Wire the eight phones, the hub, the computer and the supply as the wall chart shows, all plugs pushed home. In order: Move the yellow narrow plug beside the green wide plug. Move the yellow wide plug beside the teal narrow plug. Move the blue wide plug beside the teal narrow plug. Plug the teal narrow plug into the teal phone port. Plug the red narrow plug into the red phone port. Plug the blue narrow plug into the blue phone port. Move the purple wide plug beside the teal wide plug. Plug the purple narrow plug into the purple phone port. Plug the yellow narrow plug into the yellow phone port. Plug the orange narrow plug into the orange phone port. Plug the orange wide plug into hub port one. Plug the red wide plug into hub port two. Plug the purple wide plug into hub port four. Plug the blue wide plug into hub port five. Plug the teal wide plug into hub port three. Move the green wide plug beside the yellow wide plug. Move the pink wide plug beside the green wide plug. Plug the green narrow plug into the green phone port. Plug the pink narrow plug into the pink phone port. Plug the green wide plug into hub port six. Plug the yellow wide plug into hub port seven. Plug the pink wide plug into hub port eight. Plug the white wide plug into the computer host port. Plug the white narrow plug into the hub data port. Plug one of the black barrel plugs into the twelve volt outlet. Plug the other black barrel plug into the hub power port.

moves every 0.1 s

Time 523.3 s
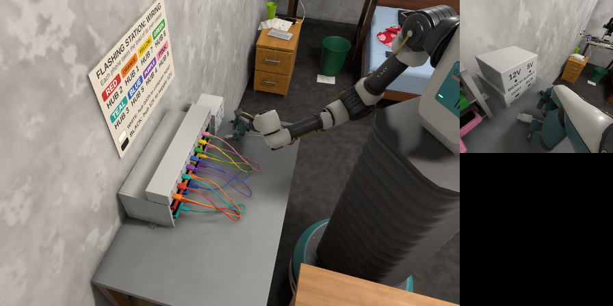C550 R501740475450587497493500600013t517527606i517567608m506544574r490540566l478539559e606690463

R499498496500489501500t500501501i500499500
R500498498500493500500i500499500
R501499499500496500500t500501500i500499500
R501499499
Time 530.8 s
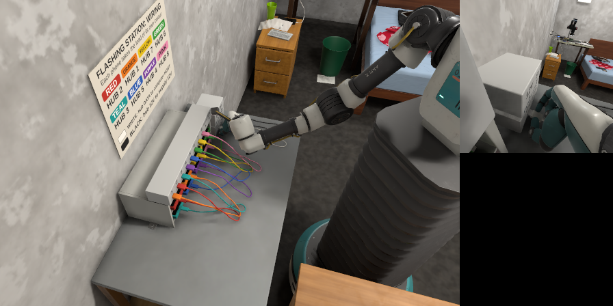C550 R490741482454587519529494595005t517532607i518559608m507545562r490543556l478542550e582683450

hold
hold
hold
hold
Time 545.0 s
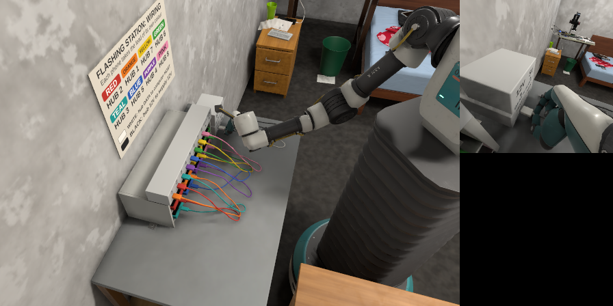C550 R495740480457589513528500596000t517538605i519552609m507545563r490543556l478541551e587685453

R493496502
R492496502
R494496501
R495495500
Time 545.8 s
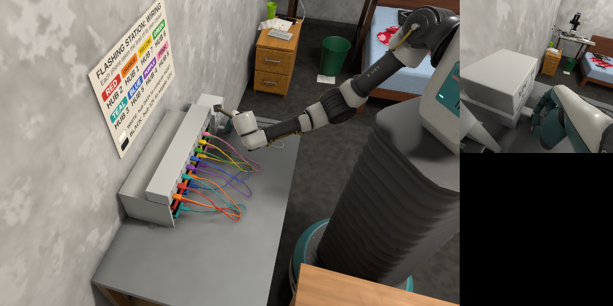C550 R494740481457589513528500596000t517538605i519552609m507545563r490543556l478541551e586684453

R498496499t500496500i499508498m500497507r500497506l501498506
R499496499t500491502i498512499m500497509r500498508l501498507
R502497499t500489503i497512500m500499507
R505498499t500493502i499507501m499501504r500501503l500500503
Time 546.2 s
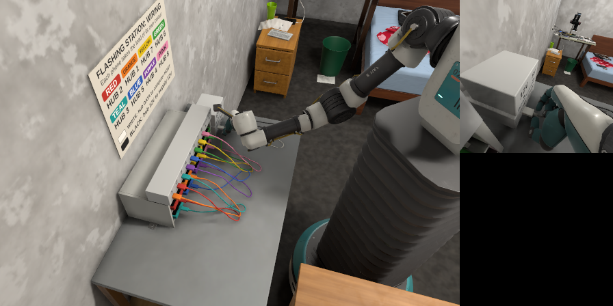C550 R493740480456589513528500596007t517531607i518564607m507542572r490540564l479539558e587685453

R506496498t500498499i500502500r500500502
R507492498t500500499i500499500m500501501
R511487497
R517483496
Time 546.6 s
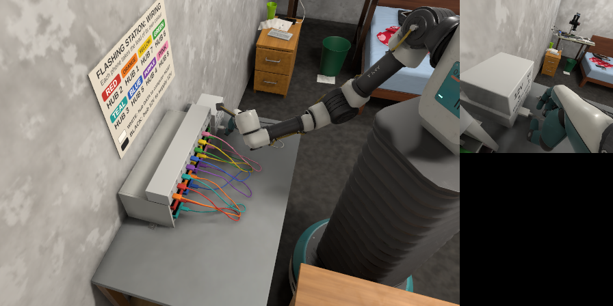C550 R495738480456589513528500596011t518529606i518565608m506543574r490540566l479539559e590686455

R528485497500499500500
R538489500
R545496504500498499500
R547501506500498499500
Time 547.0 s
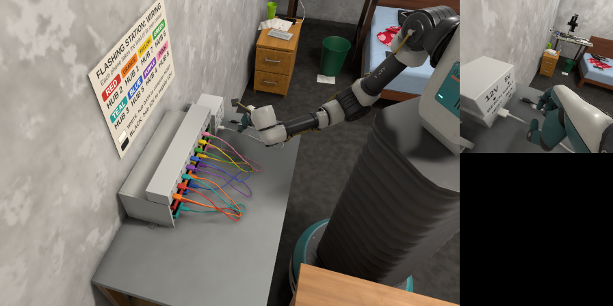C550 R508733479456589512527500596011t518529606i517565608m506544574r490540566l479539559e604689462

R543503506500498500500
R537502505500498500500
R526501503
R517501502
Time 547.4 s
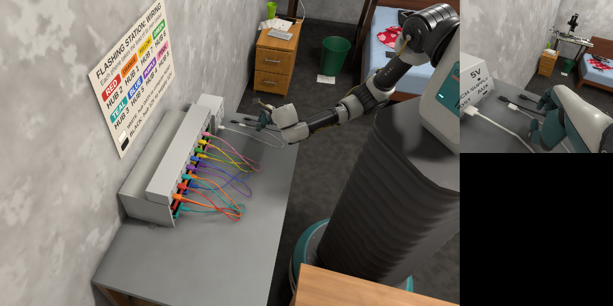C550 R526734482456589511523500597011t518529606i517565608m506544574r490540566l479539559e619689470

R508500500
hold
hold
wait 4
R499499499
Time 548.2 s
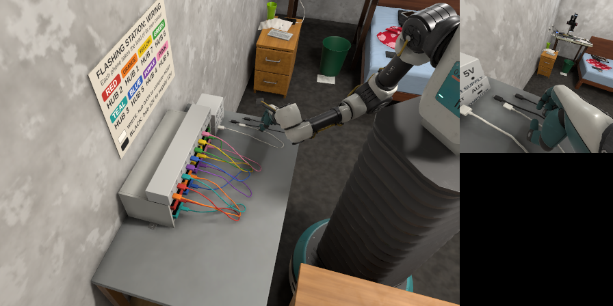C550 R528735482457589511524500597011t518529606i517565608m506544574r490540566l479539559e621689470

hold
R499499499
hold
R500499499
R500500499t500504500i500497500
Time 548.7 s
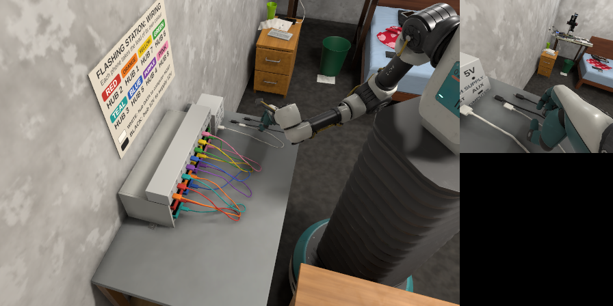C550 R528735482457589511523500597011t518529606i517565608m506544574r490540566l479539559e621689470

R500506497500502499500t500505498i501495498m500500499r500500499
R500512495499505499500t500503500i500497500m500500501r500501500
R500516494499507499500t501504498i501495498m500500499r500500499l500500499
R499516495500506500500t500500501i500500501m500500501r500500501l500500501
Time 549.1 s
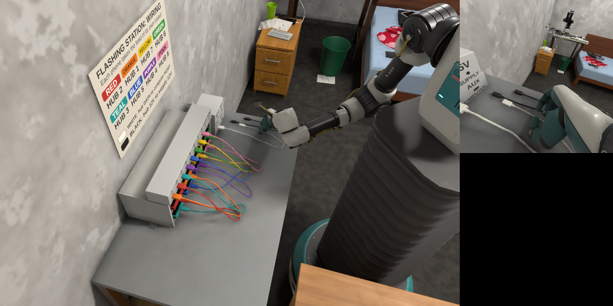C550 R528740481458590512529500596004t518533605i518561607m506543574r490540566l479539559e619690466

R499513497t500503499i501496499m500500499r500500499l500500499
R499509499500501500500t499498501i499502501m500500501r500500501l500500501
R495505501500501500500
R491501502500502500500
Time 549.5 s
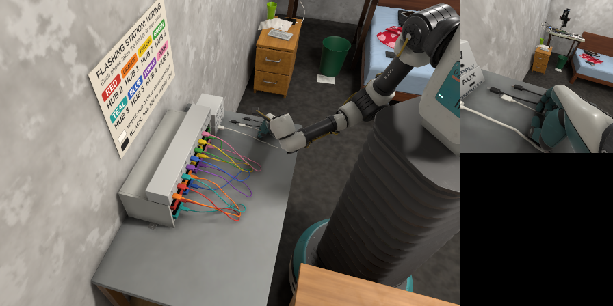C550 R527744481459590514532500595003t517533606i518560606m506543574r490540566l478539560e617691463

R488500502500502500500
R487500502500502500500i499502502
R487500502500502500500
R488500502500502500500i499503502
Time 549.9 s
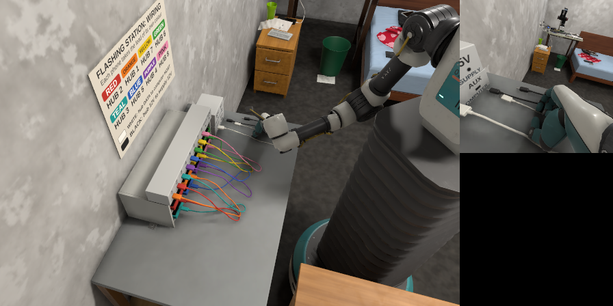C550 R523744482459590515535500594005t517532606i518560607m506543575r490540567l478539560e611691462

R488500502500502500500
R489500502500503499500i499503502
R490500502500503500500i499503503
R491500502500503500500
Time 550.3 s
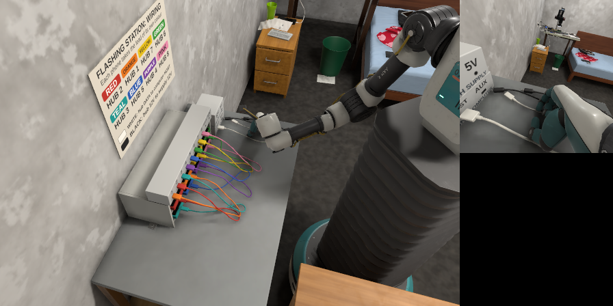C550 R518744483460590517539500592005t517532606i518562607m506544575r490540567l478539560e605690461

R491500501
R492500501500502500500
R494501500
R497501500
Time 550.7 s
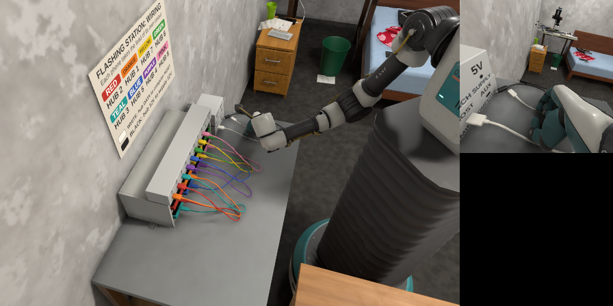C550 R515744484460590519542500591005t517532606i518562608m506544575r490540567l478539560e602689459

hold
hold
Ri499501503
hold
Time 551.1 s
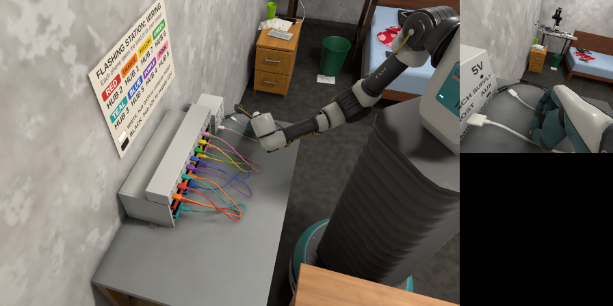C550 R515744484460590519542500591005t517532606i518562608m506544575r490540567l478539560e602689459

hold
hold
hold
hold
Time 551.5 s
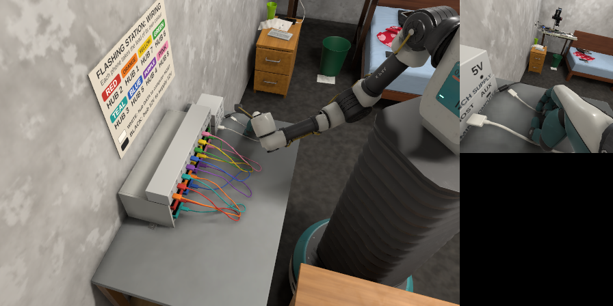C550 R515744484460590519542500591005t517532606i518561608m506543575r490540567l478539560e602689459

hold
hold
hold
Ri499502501
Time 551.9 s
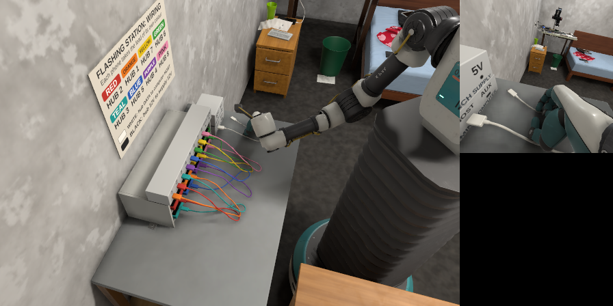C550 R515744484460590519542500591005t517532606i518561608m506543575r490540567l478539560e602689459

hold
hold
hold
hold
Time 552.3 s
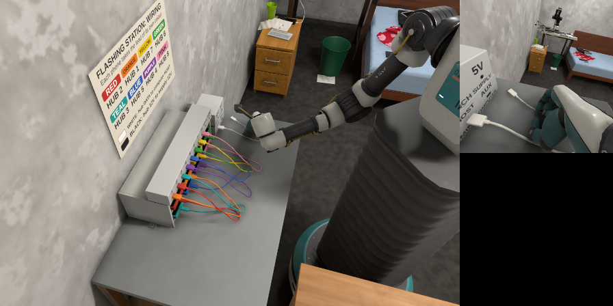C550 R515744484460590519542500591005t517532606i518562608m506544575r490540567l478539560e602689459

hold
hold
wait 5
Ri499502502
hold
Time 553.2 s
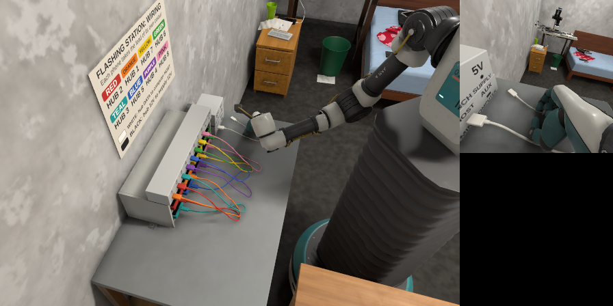C550 R515744484460590519542500591005t517532606i518562608m506544575r490540567l478539560e602689459

R500499499t500497500i499506502
R500493499i499507502
R500486500t500497500
R500479500500503500500i500502500
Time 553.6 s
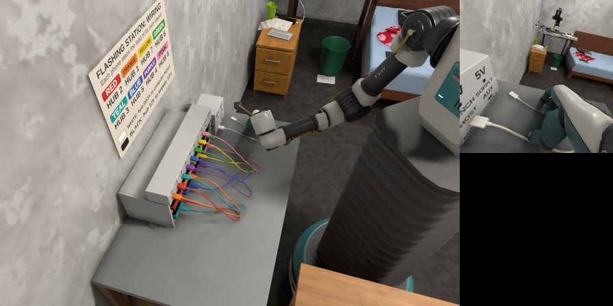C550 R514741484460590519542500591012t517529606i517568609m506544575r490540567l478539560e602689460

R499477501500506500500i500498498
R495483503500511500500i500497498
R492492505500514500500
R491497506500516500500
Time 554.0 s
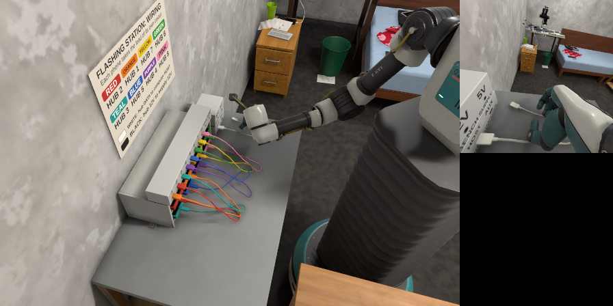C550 R512736486464590525557500582011t517529606i517566608m506543575r490540567l478539560e596687460

R492498507500515500500i500499500
R493498506500514500500
R495499504500511500500
R496499502500508500500
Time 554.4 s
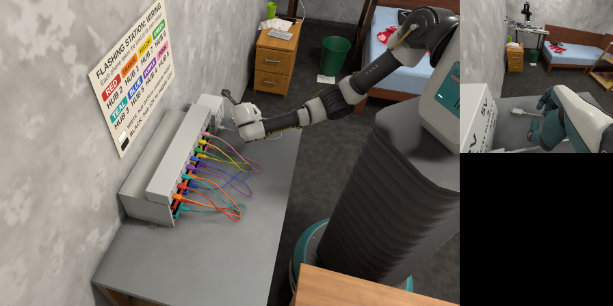C550 R509736489469590531571500570011t517529606i517565608m506543575r490540567l478539560e586684457

R498498501500505500500
hold
R501498500
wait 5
R501498500
hold
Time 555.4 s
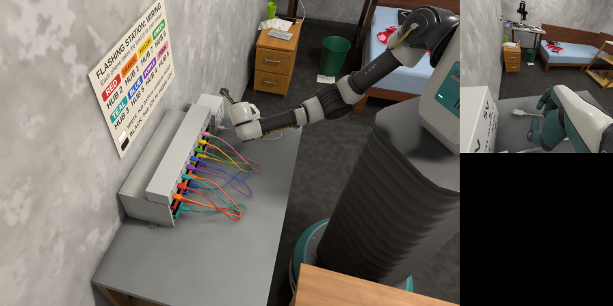C550 R509736490470590532573500568011t517529606i517565608m506543575r490540567l478539560e584683456

hold
R501501502500497500500
R499505505500494500500
R498508508500491500500
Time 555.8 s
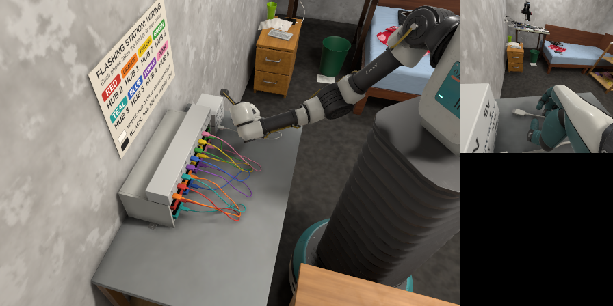C550 R509737491469590530570500571011t517529606i517565608m506543575r490540567l478539560e585683457

R497509509500490500500
R498510510501489500500
R498511508501490500500
R499511505500494501500
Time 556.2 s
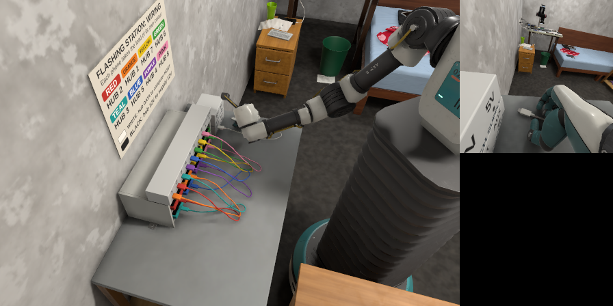C550 R507743495465590525558500582011t517529606i517565608m506543575r490540567l478539560e587684459

R500509502500497501500
R501505500
hold
hold
R500501500t500504500i500495500
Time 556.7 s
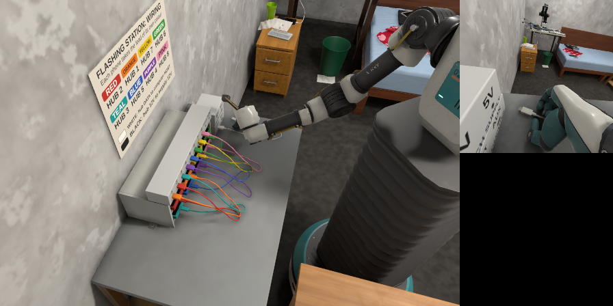C550 R507745495464590525557500583010t517529606i517565607m506543575r490540567l478539560e588684459

R499502501
Rt500504501
Ri501496501
Rt500502501i501496501
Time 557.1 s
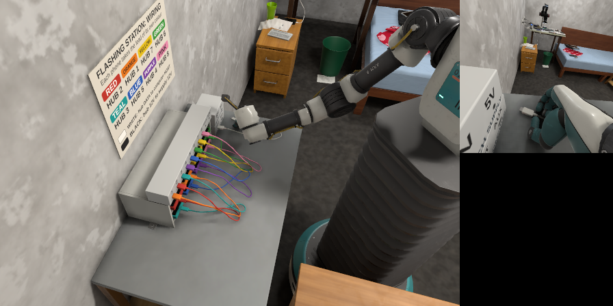C550 R506745496463590525556500583004t518533606i518560608m506543575r490540567l478539560e587684459

Rt500502500i501495500
Rt499503500i500495500
Ri500495500
Rt499503501i500496501
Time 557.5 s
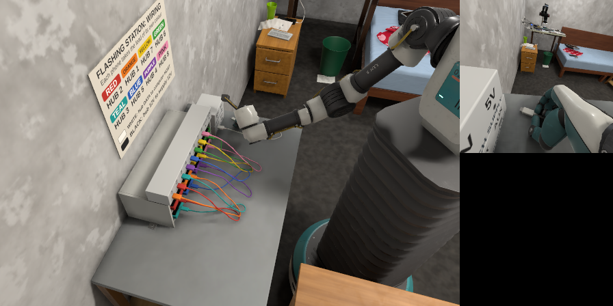C550 R506745496463590525556500583000t518535606i519554608m506543575r490540567l478539560e587684459

Rt500502499i500497499m500500499r500500499l501500499
Rt501511494i502490493m500500497r500500497l501500497
Rt502518489i504483488
Rt502519489i504484488m500500497r500500497l501500497
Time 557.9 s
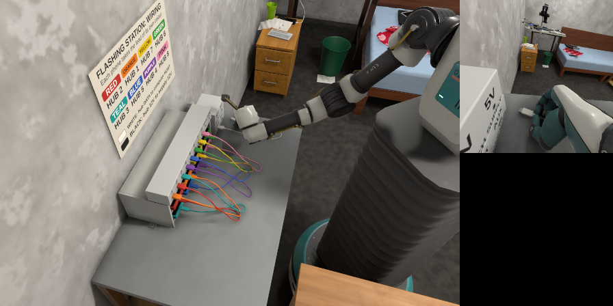C550 R506745496463590525556500583000t518537605i520553607m506544572r490540564l479539558e587684459

Ri503483488m500500497r500500497
R501500499m500500497r500500497l500500498
R501496499t502519488m500500497r500500497l500500498
R501490498i504482487m500500497r500500497l500500498
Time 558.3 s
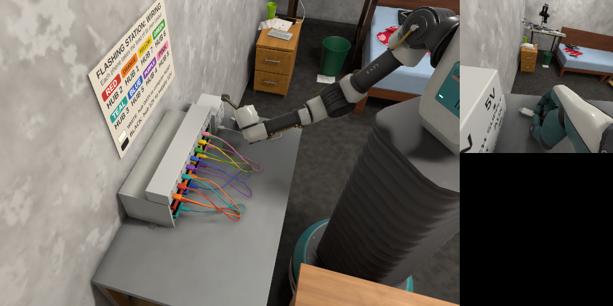C550 R506744496464590525557500582000t518538606i519553608m507544568r490540561l479539555e587684460

R503479496500498500500t502518489i504483488m500500497l500501498
R506472493500496500500t502514492i503487491m500500497r500501497l500501498
R512469487500494500500t501511494i502489494m500500497l500501498
R515468483500492500500t502513492i503488492
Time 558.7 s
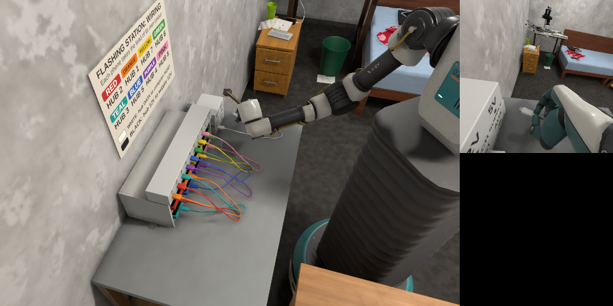C550 R508735493463590523552500585000t518537607i519552608m507544564r491541557l479540552e593685464

R514463483500491500500t502515491i503486490m500501498r499501499l500501499
R509457485500493500500t502517489i503484488
R502456483500494499500t503519488i504483487r499502499l500501499
R495460478500495499500t503521486i504481485
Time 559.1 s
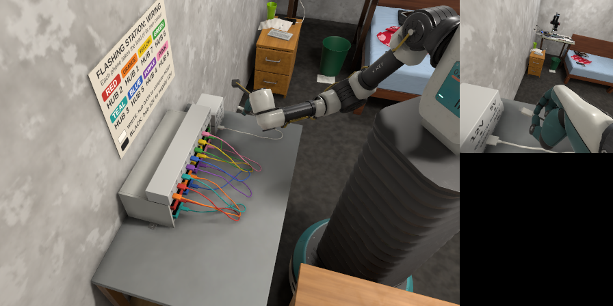C550 R513720487460590519543500590000t518537607i519552608m507545562r490542556l478541551e599686468

R491469470500494500500
R490478465500494500500
R490484463500493500500
R489487463500493500500t502517489i503484488
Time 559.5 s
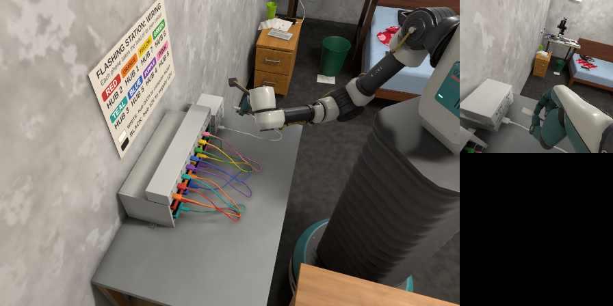C550 R508708472459590515534500594000t518537607i519552609m507545562r490543556l478542551e594687457

R488491464500495500500t501513493i502488492m500501499r500501499
R486493466499497499500t501511494i502490493
R484497467499499497500
R482499469499500497500m500500501
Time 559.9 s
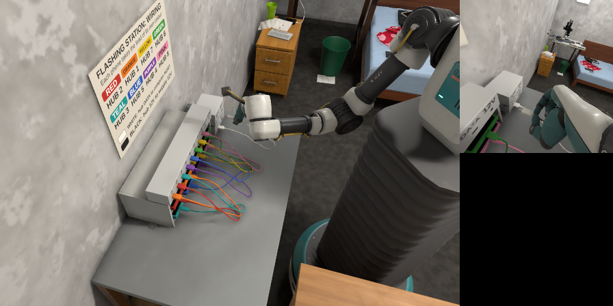C550 R503706459460591512529500596000t517537607i519552609m507546562r490543555l478542550e589686442

R481500471499501497500
R481500475499501497500
R482500483499501498500
R485499493499501499500
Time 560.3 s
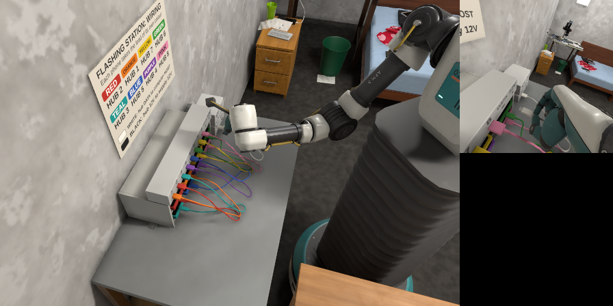C550 R494707448465593511531500595000t517537607i519552609m507545562r490543555l478542550e580681432

R492498498
R499498500500500500500
hold
hold
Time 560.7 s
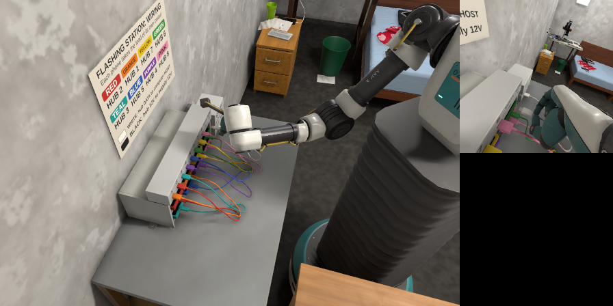C550 R492707448466593511531500595000t517537607i519552609m507545562r490543555l478542550e577679431

hold
hold
hold
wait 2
R496497501500499498500
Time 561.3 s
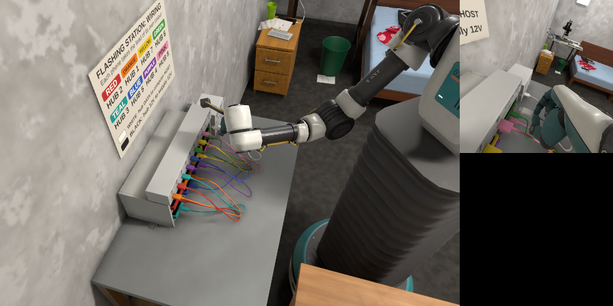C550 R492707447466593511531500595000t517537607i519552609m507545562r490543555l478542550e577679431

R492497502500499497500
R489496503500499497500
R491497503500499497500
R495496501
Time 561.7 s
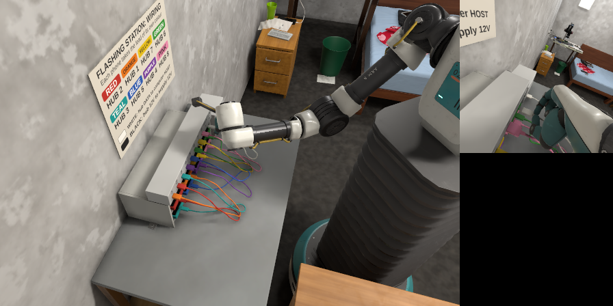C550 R487707449470595511529499596000t517537607i519552609m507545562r490543555l478542550e573676431

hold
R502498499
hold
hold
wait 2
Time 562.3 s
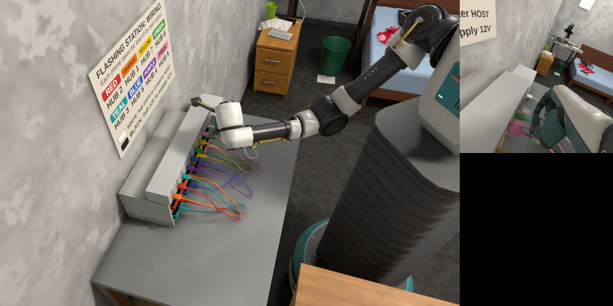C550 R487707449470595510529499596000t517537607i519552609m507545562r490543555l478542550e572675431

R501498499501500499500
R501497498502500498500
R499497499502500498500
R497498501
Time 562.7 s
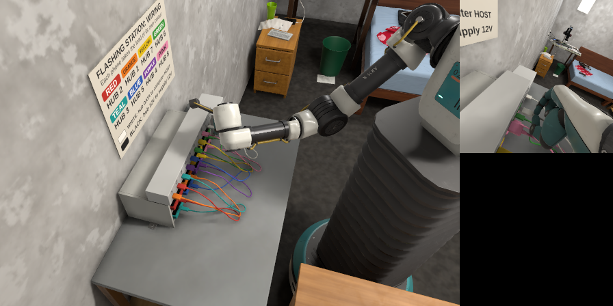C550 R487706448473595512529496596000t517537607i519552609m507545562r490543555l478542550e571674430

R496498502
R496498501
R495498501t502513493i503488492
R494498502t502515491i503486490
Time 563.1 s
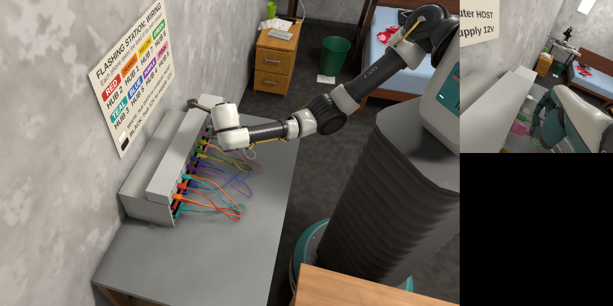C550 R486707449473595513529496596000t517538607i519552609m507546562r490543555l478542550e570673430

R492497502t503516490i504484489
R492498502t503518488i504483487
Rt504520487i505481485
R495498500t504521486i505480484
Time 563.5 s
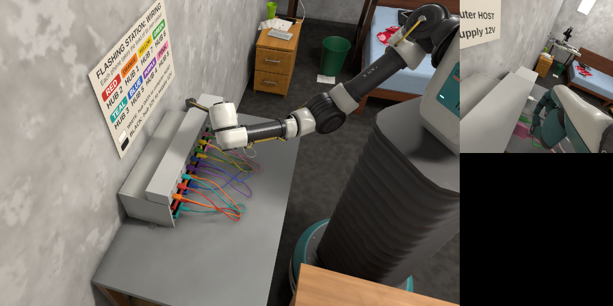C550 R485706449473595513529496595000t516538607i519553609m507546562r490543555l478542550e568672430

hold
hold
hold
R497498500t503518488i504483486m500499501r500499501l500500501
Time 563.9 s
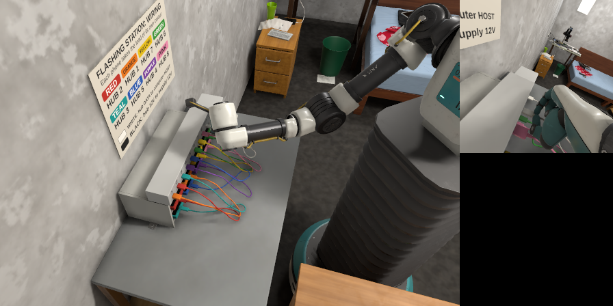C550 R485706449473595513529496595000t516538607i519553609m507545563r490543555l478542550e568672430

R498498500t502508494i502494493m500500502l501498502
R500498499t501496499i499507498m500497507r500497506l501497505
R501498499t501491501i498512499m500498509r500498509l501498508
R503497499t501489503i498513501m500499508
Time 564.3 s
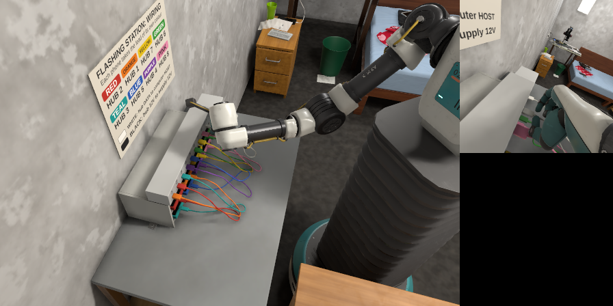C550 R484706449473595513529496596004t517533606i518562607m507543571r490540563l479539557e569672430

R505497498t501491503i499508501m500500502r500500504
R507494497t500497499i500502500m500501502r500500502
R510490497500500501500t500501498i500499500
R516486496500496505500
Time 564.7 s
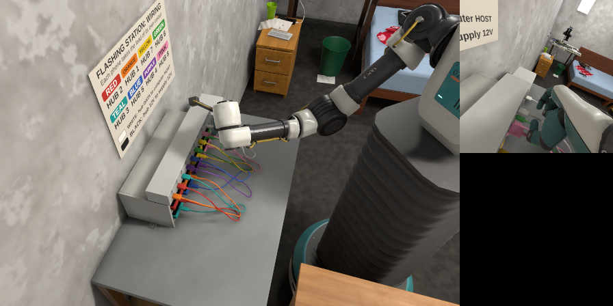C550 R487704448471595512529496596012t518528606i518566608m507544574r490540566l479539559e571674430

R523484497499491508500
R531485500498484506500
R535487503498478501500
R537490505499474497500
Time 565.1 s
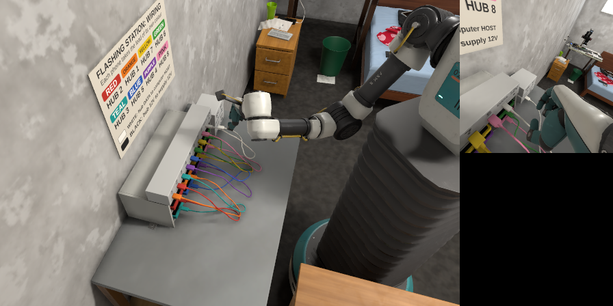C550 R500699448464593501503500600011t518529606i518565608m507544574r490540566l479539559e586685436

R535492505500473495500
R534493505501473494500
R533493505502473493500
R533493506502473493500
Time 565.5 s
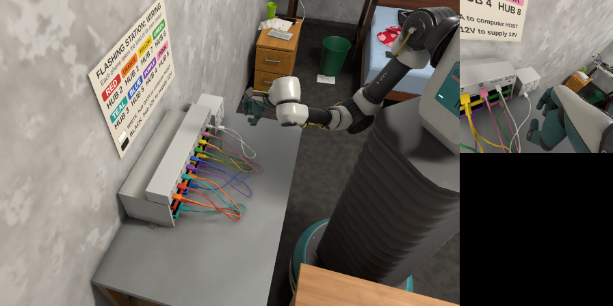C550 R514696450475596490464500593011t518529606i518565608m507544574r490540566l479539559e601691448

R533493506503474494500
R531493504503476495500
R527494503503479495500
R520495502502484496500
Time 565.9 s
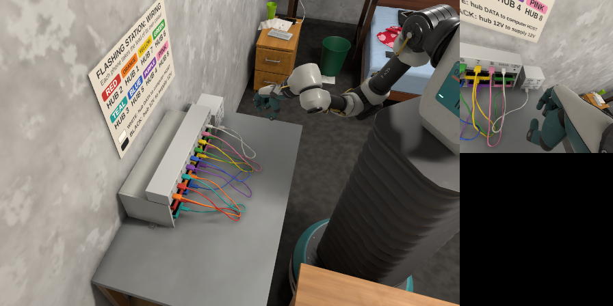C550 R527694453486598488435500576011t518529606i518565608m507544574r490540566l479539559e612690464

R513497501501490498500
R506498499501495499500
hold
hold
